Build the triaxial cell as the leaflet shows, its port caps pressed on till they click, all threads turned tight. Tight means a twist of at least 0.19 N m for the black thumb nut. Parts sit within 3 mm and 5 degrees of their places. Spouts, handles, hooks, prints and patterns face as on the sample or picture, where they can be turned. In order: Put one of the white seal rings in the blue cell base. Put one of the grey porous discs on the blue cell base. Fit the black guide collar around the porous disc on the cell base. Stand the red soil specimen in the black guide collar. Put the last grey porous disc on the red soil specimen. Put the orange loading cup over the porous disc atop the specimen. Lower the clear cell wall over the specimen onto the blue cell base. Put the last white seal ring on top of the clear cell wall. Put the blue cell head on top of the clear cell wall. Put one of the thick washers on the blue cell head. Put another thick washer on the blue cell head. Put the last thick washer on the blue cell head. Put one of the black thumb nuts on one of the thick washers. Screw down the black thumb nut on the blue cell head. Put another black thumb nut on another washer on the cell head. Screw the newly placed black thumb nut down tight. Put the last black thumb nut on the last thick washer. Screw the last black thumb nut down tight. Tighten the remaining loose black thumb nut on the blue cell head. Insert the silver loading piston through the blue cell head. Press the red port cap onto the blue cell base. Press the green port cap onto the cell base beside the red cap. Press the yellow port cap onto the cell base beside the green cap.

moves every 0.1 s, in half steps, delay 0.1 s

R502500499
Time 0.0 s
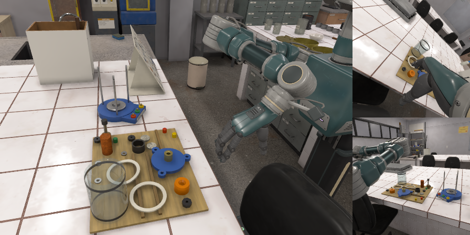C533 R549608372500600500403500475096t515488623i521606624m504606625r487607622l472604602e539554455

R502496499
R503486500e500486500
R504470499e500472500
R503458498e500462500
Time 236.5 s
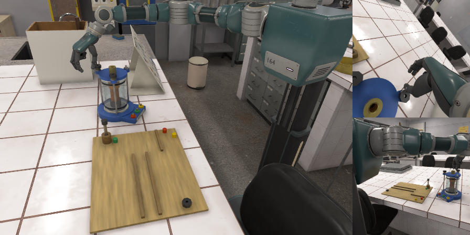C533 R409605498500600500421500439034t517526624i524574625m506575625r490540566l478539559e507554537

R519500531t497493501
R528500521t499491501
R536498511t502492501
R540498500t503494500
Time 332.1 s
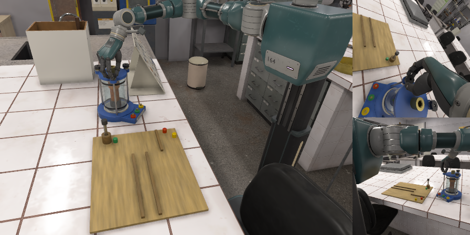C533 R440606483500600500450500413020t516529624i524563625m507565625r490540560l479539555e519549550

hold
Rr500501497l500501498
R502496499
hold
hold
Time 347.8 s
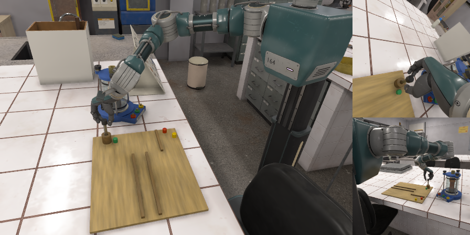C533 R438634441500600500411500546029t515524624i524568626m506569625r490540566l479539560e492561504

Rt500503500i500495500m500495500
Rt500503500m500495500
Ri500496500m500495500
Rt500503500i500495500m500495500
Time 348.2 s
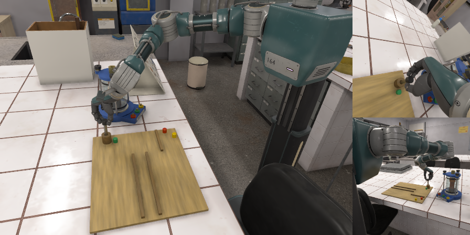C533 R438634441500600500411500546019t515528624i524562625m506563625r490540566l479539560e492561504

Rt500503500m500495500
Rt499500500i499500500m500499500
Rt500507499i499498499m500498499r500500499l500500499
Rt501514496i499495498m500495497r500500497l500500497
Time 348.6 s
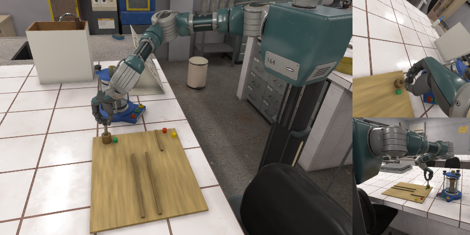C533 R438634441500600500411500546017t515528624i523559626m506561626r490540566l479539560e492561504

Rt502518494i499493497m499493496l501500497
Rt502516495i499493497r500500497
Rt501516495i499491497m499491496r500500497l501501498
Rl501500498
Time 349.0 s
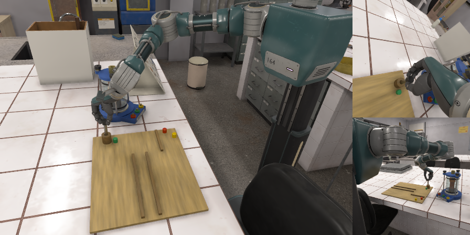C533 R438634441500600500411500547014t516531624i524559625m506561625r490540563l479539557e492561504

Rr500500497l500500498
Rt501513496i498493498m500492497r500500497l500500498
R503486500t500510498i498495499m500493498l500500498
R503466500r500501497l500501498
R503448498l500501498
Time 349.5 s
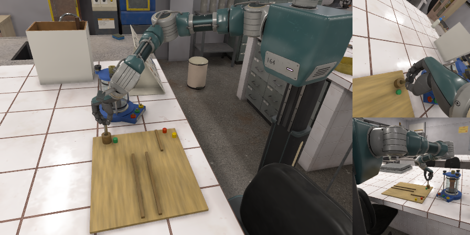C533 R438633441500600500411500546014t515531624i524558625m505561625r490540559l479540553e492561504

R504434499t501511497e498470507
R504420499t501513496i499494498r499501499l500501499e498464507
R503406500t501515495i499493497m500492496e499458508
R503396500t501516495i499492497m500491496r500501499
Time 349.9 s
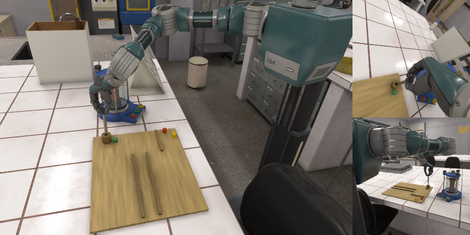C533 R439619441500600500411500546014t515530624i524558626m505560626r490541557l478541551e492555506

R504394502r500502499
R504398515500498500500
R500402533
R499416556502496499500
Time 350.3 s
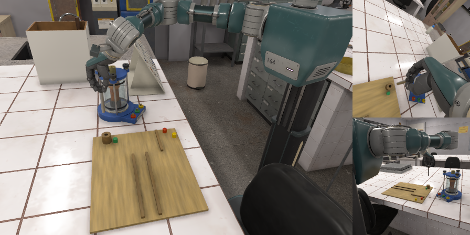C533 R438597442500600500411500546013t515530624i524558625m506560625r490543556l478541551e493546509

R498434577502496499500e524476562
R498452590500496500500e531482571
R497464595500494500500
R498470597500494500500
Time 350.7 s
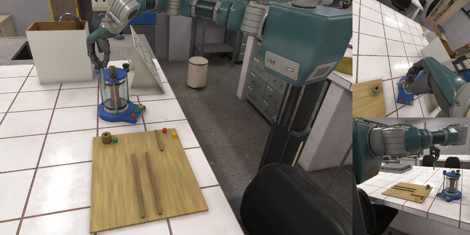C533 R437582458500600500410500543013t515530624i524558625m506560625r490543556l478541551e498541522

R498470597500494500500
R496470598500494500500
R498470600500494500500
R498474594501494502500
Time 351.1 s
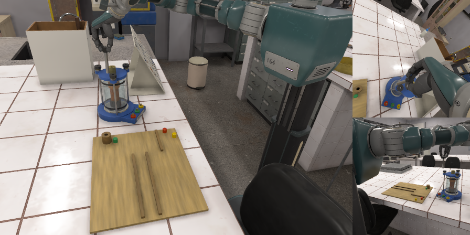C533 R436576480500600500408500539013t515530624i524558625m506560625r490543556l478541551e507542538

R500480583501496502500
R499494558500498500500
R501516532500498500500
R501522512
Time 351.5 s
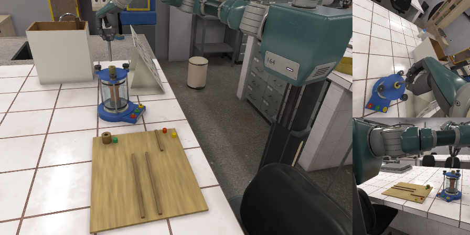C533 R435572498500600500407500536013t515530624i524558625m506560625r490543556l478541551e516544547

R504512502
hold
hold
hold
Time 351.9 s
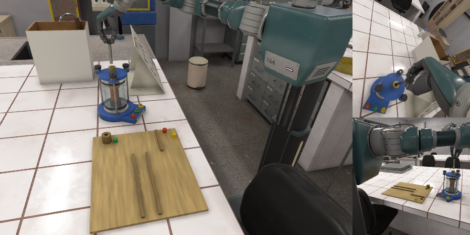C533 R435576499500600500406500535013t515530624i524558625m506560625r490543556l478541551e517545549

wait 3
R503500498
R502504499
R502508499500500497500
R502508499
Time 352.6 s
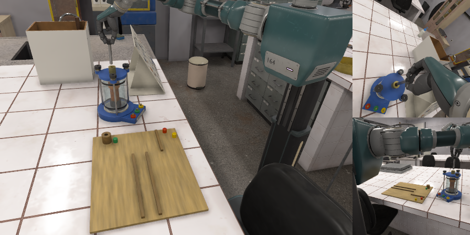C533 R435577500500600500406500535013t515530624i524558625m506560625r490543556l478541551e517545549

R503508498
R503508498
R504510499
R504510499
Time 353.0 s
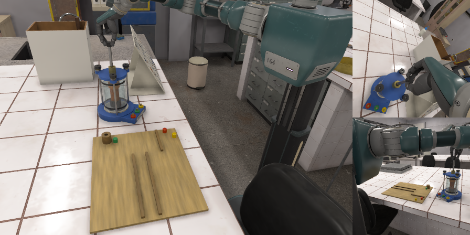C533 R434579499501600500406501535013t515530624i524558625m506560625r490543556l478541551e517545548

R503508500
R503508500500500500500
R504508499
R503508498t500516495i498492497
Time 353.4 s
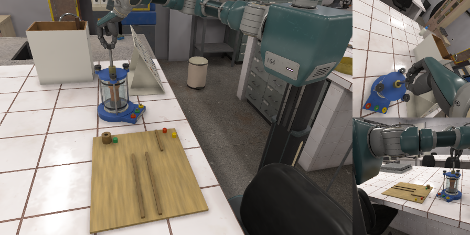C533 R434582499501600500407501536013t515530624i524558625m506560625r490543556l478541551e517546549

R503508498
R504508499
R504508499
R503508500
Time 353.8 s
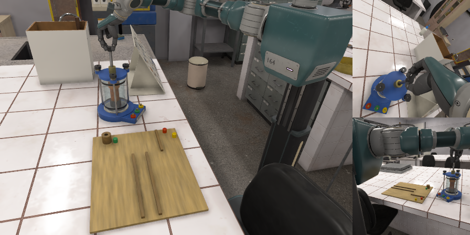C533 R435584499501600500407501536013t515530624i524557625m506560625r490543556l478541551e517546549

R502510499
R503510498
R504508499
R504508499
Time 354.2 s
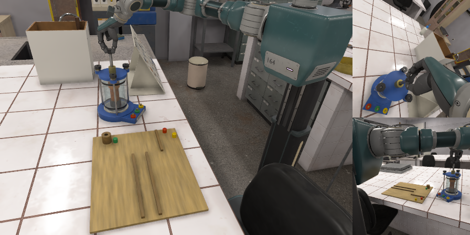C533 R434586499501600500407501535013t515531624i524557625m506560625r490543556l478541551e518546549

R504510499
R504510499
R502508499
R502508499
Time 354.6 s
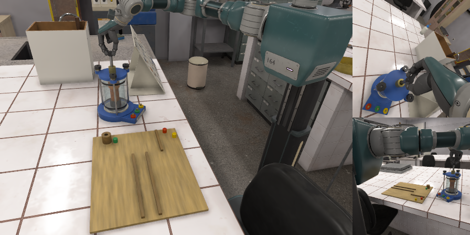C533 R435589499501600500407501535013t515531624i524557625m506560625r490543556l478541551e518547549

R504508499
R504508499
R504508499
R503508500
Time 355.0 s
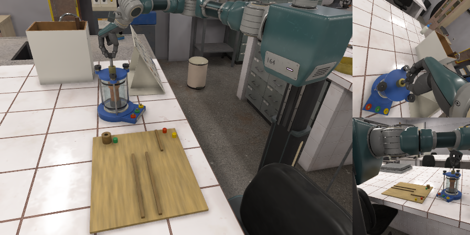C533 R435591499501600500407501536013t515531624i524557625m506560625r490543556l478541551e518547549

R503508500
R502508499
R503508498
R504508499
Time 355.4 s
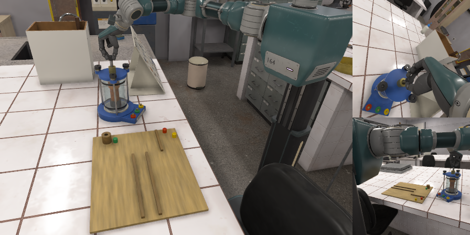C533 R434593499501600500407501535013t515531624i524557625m506560625r490543556l478541551e518548549

R504510499
R503510500
R503508500
R503508500
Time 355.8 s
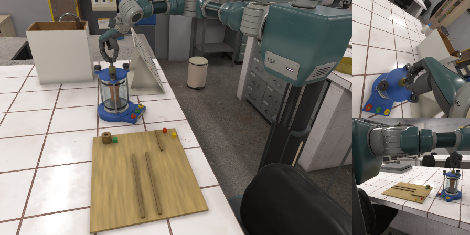C533 R434596499501600500407501535013t515530624i524557625m506560625r490543556l478541551e518548549

R504510499e499496498
R502510499e499496498
R502506499e499500498
R503498500
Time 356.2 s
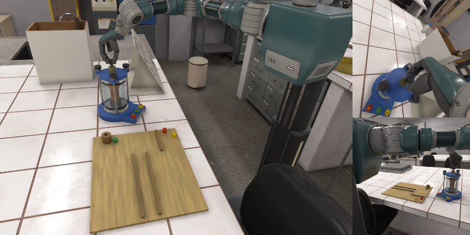C533 R434597499501600500407501536013t515530624i524557625m506560625r490543556l478541551e518547549

hold
hold
hold
hold
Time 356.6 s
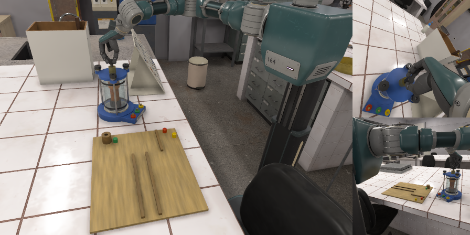C533 R434597499501600500407501536013t515530624i524557625m506560625r490543556l478541551e518548549

hold
Rt501515495i498493497m500492496
Rt500507498i499497499m500496498
Rt500499500i500501500m500501500
hold
Rt500499500i500502500m500502500
Rt500498500i500502500m500502500
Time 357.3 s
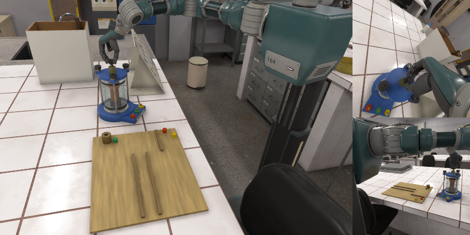C533 R434597500501600500407501536017t515528624i524559625m506562625r490543556l478541551e518548549

Rt500497500i500504500m500504500
Rt500492500i500511500m500509500r500498504l500500503
R503498498t500494500r500499503l500499503
Rt500498500m501505500r500498507l501497504
Rr500499504l501498505
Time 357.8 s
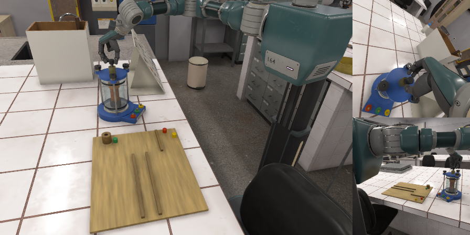C533 R434597500501600500407501536032t515522624i524568625m506569625r490542559l478541553e518548550

Rr500500504l500500503
Rr500500502l500500503
Rr500500502
Rr500500502
R504488499r500500502l501500501
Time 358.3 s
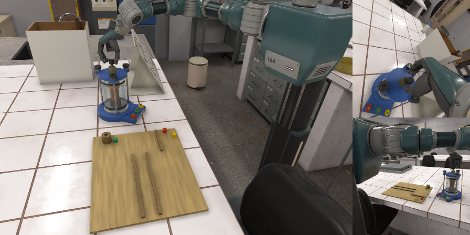C533 R434597499501600500407501536033t515523624i524570625m506571625r490541564l478539558e518548549

R504472499r500499501
R504468499r500499501
R503472498
R502482499
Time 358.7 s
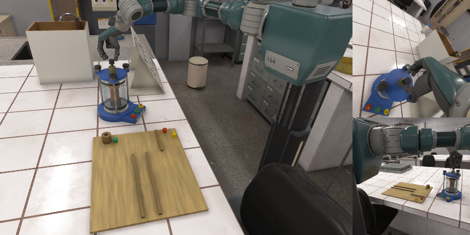C533 R435593500501600500407501535033t515523624i524570625m506571625r490540566l479539559e518547550

hold
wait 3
Ri499501500
Rt500495501i499507502m499494497
Rt500483502i497519502m499480483
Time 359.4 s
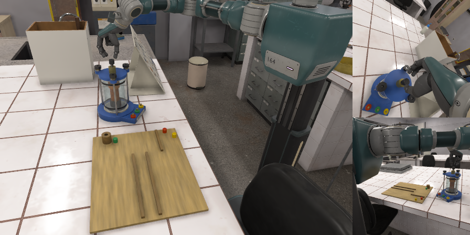C533 R434591499501600500407501536033t515522624i524571625m506571625r490540566l479539559e518547549

Rt500472500i494528500m499474465
Rt500471498i493526497m500481456
Ri494517496m501492471
Rm501500485
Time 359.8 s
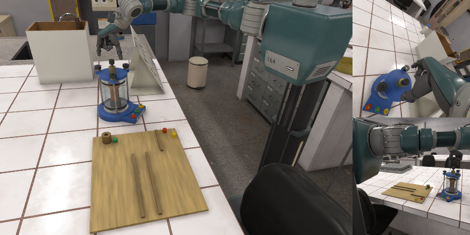C533 R434591499501600500407501536064t515493624i517601625m505543584r490540566l479539559e518547549

Rm500500495
Rm500500496
hold
hold
hold
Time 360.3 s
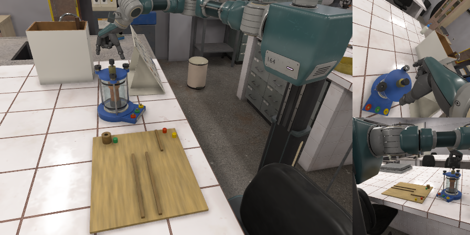C533 R434591500501600500407501536071t515488623i515606623m506543574r490540566l479539559e518547549

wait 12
R508472497t500507501i500492502
R514450492t500512501i500486502
R528456481t500515501i500483501
R545482471t500513500i500488500
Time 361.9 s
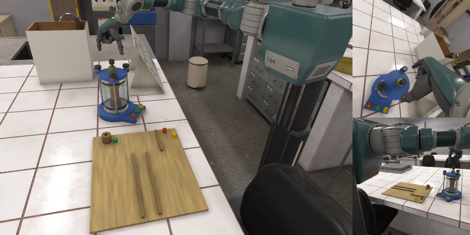C533 R436585498501600500407501536057t515497624i515595626m506543574r490540566l479539559e518546549

R564516459t500513500i500489500
R575544451500502500500t500514500i500487500
R580556450t500514500i500488500
R580556450t500511500i500488500
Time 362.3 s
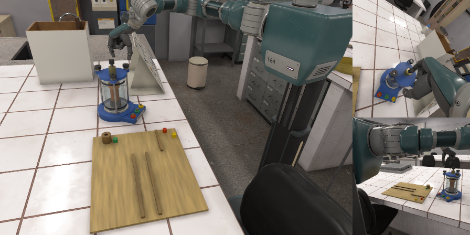C533 R450590489501600500407501536032t515514624i515579625m506543574r490540566l479539559e519547550

R581556448t500509500i500495500
R580558447500500500500t500501500i500495500e483504488
R580558447t500502500i500497500
R580556447
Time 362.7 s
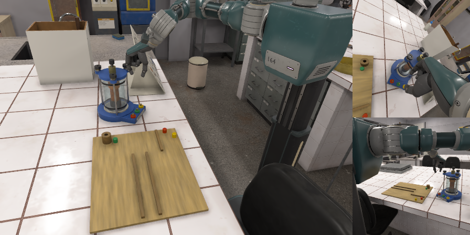C533 R467603478500600500407500537020t515522624i515571625m506543574r490540566l479539559e517549549

R581556448t501508498i501492498m500500499r500500498l500500499
R580558450500502500500t500501500i500498500m500501500r499500500l500500501
R574564452t500506499i500494499m500500499r500500499l500500499
R569570455t500498501i499503501m500500501r500500501l500500501e462530446
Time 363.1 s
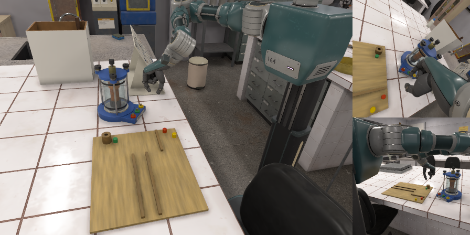C533 R484616467500600500407500537014t515526624i516566625m506544573r490540565l479539559e510553541

R555576463
R541582474
R525586486500500500500
R515582494
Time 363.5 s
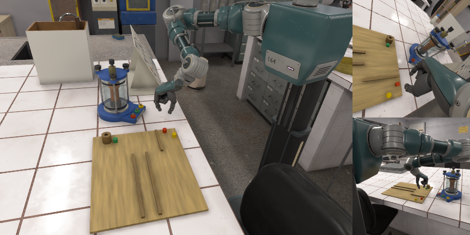C533 R494634460500600500407500537015t515525624i515568626m506543574r490540566l479539560e503561529

R508564497
R504544499
R503522500
hold
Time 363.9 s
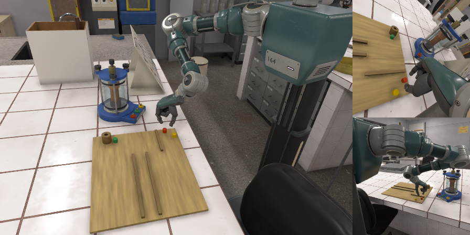C533 R495646460501600500407500537016t515525624i515568626m506543574r490540566l479539560e502569526

hold
hold
hold
R498510501e499496498
R497522502
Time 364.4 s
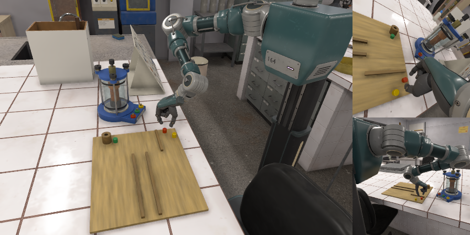C533 R495647460500600500407500537016t515525624i515568626m506543574r490540566l479539560e502569526

R498526504
R500524503
R503522500
R504518499
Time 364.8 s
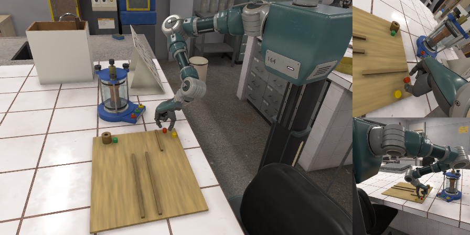C533 R494652460500600500407500537016t515525624i515568626m506543574r490540566l479539560e502570525

R503510500
hold
hold
Rt500503500i500497500
Rt500506500i500495500
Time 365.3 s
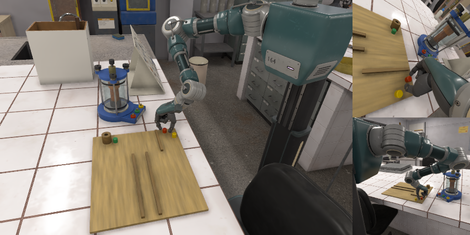C533 R494655461500600500407500537016t515525624i515568626m506543574r490540566l479539560e503571525

Ri500494500
Rt500505500i501494500
Rt500504500i501494500
Rt500504500i501494500
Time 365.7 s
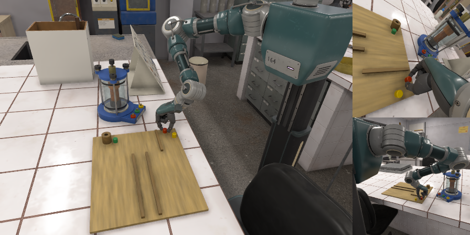C533 R494654461500600500407500537006t515531625i516562626m506543574r490540566l479539560e503571525

Rt500504499i500495499
Rt501511496i502488495m500500497r500500498l500500498
Rt502519493i503482492r500500497l501500497
Rt502520492i503482492m500500497
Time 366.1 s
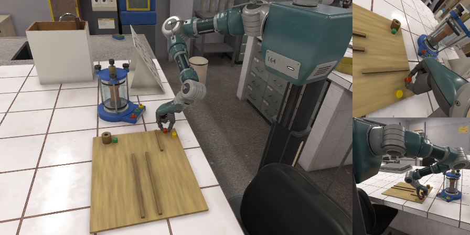C533 R494654461500600500407500537005t515532624i516559625m506543573r490540565l479539559e503571525

Rt502521493i503482493m500500497r500500497l501501497
Rt502520493m500500497r500500497
Ri503481493m500500497l500500498
Rm500500497r500500497l500500498
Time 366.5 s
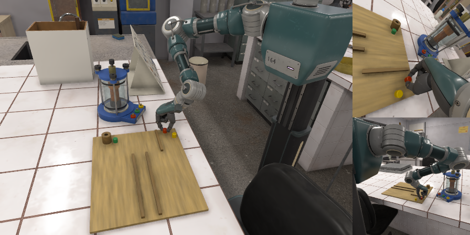C533 R494654461500600500407500537003t515533624i518560625m506544569r490540561l479540555e503571525

hold
Rm500500497r500501497l500501498
hold
R502500499t503519493m500500497r500501498l500501498
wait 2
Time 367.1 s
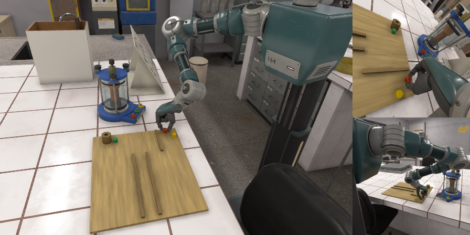C533 R494655461500600500407500537003t515533624i517560626m506544564r490541558l478541552e503571525

Rm500501499r499501499l500501499
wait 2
R497474502t504519494r500502499
R484450509501498502500
R460444523501494502500
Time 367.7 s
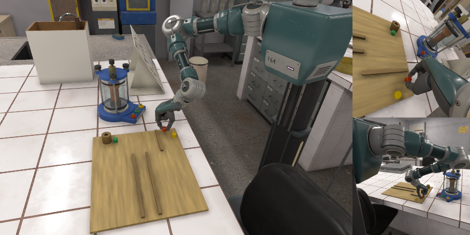C533 R493651461500600500407500537004t516533624i517560626m506545563r490543556l478542551e503570525

R438448534500490500500
R424452542500488500500e530448560
R419452546500488500500e535450559
R419452546498488501500e537458552
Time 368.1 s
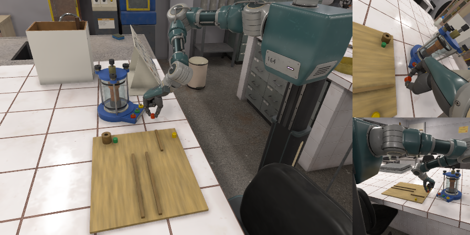C533 R479640469500600501405500530004t516533624i517560626m506545563r490543556l478542551e507561536

R424456542498490501500
R441472532500492500500
R460492523501494502500
R473522518
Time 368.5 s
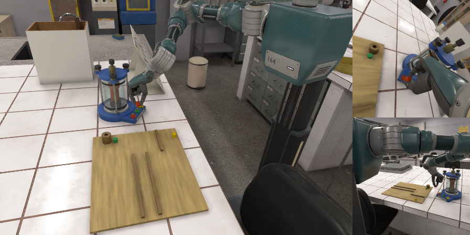C533 R463633477500600500403500523004t516533624i517560626m506545563r490543556l478542551e514554545

R479544516
R484544515
R485530514
R493514508
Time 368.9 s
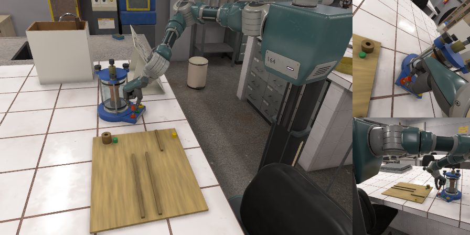C533 R458641481500600501403500522004t516533624i517560626m506545563r490543556l478542551e513555545

R500502503
R503498500500500500500
hold
hold
